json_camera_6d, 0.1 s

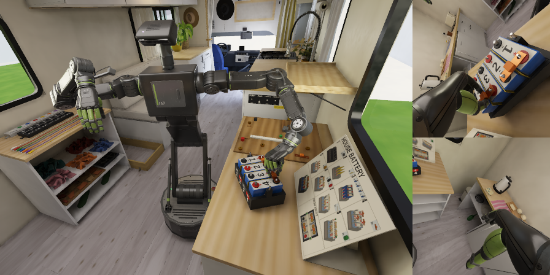R -422 -61 753, 6 83 56, 32 51 -79, 96, tips 15 -12 123, 21 106 124, 4 106 125, -13 107 122, -28 104 102. L 294 154 800, 10 97 22, 99 -10 2, 5, tips 16 -36 124, 15 -67 125, 7 -45 63, -10 -43 57, -22 -41 51. Base. Camera 726, -7 -83 -56
{"right": {"position": [-0.422, -0.061, 0.753], "rotation": [0.944, -0.227, 0.239, 0.325, 0.514, -0.794], "gripper": 0.096, "thumb": [0.015, -0.012, 0.123], "index": [0.021, 0.106, 0.124], "middle": [0.004, 0.106, 0.125], "ring": [-0.013, 0.107, 0.122], "little": [-0.028, 0.104, 0.102]}, "left": {"position": [0.294, 0.154, 0.800], "rotation": [-0.042, -0.219, 0.975, 0.994, -0.104, 0.019], "gripper": 0.005, "thumb": [0.016, -0.036, 0.124], "index": [0.015, -0.067, 0.125], "middle": [0.007, -0.045, 0.063], "ring": [-0.010, -0.043, 0.057], "little": [-0.022, -0.041, 0.051]}, "base": [0.000, 0.000, 0.000]}

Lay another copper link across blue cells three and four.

{"right": {"position": [-0.422, -0.061, 0.753], "rotation": [0.944, -0.227, 0.239, 0.324, 0.513, -0.795], "gripper": 0.096, "thumb": [0.015, -0.012, 0.123], "index": [0.021, 0.106, 0.124], "middle": [0.004, 0.106, 0.125], "ring": [-0.013, 0.107, 0.122], "little": [-0.028, 0.104, 0.102]}, "left": {"position": [0.294, 0.157, 0.801], "rotation": [-0.042, -0.218, 0.975, 0.994, -0.105, 0.019], "gripper": 0.000, "thumb": [0.017, -0.043, 0.123], "index": [0.016, -0.061, 0.124], "middle": [0.007, -0.045, 0.063], "ring": [-0.010, -0.043, 0.057], "little": [-0.021, -0.042, 0.051]}, "base": [0.000, 0.000, 0.000]}
